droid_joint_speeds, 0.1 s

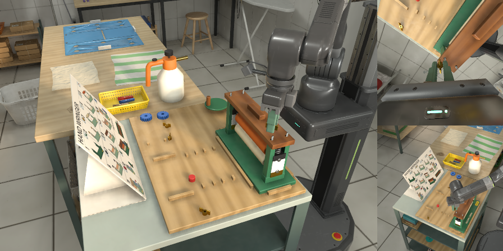R joints -45 30 81 -1 69 92, 456 305 246, 1 -1 -100, -73 -68 0, 14. Torso joints 529. Base. Camera 873 911 741, -24 -79 -57, -95 30 -2

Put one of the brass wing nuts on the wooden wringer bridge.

[-0.20, -0.30, 0.43, 0.00, -0.13, 0.90, 1.00, 0.000, 0.000, 0.000, 0.00]
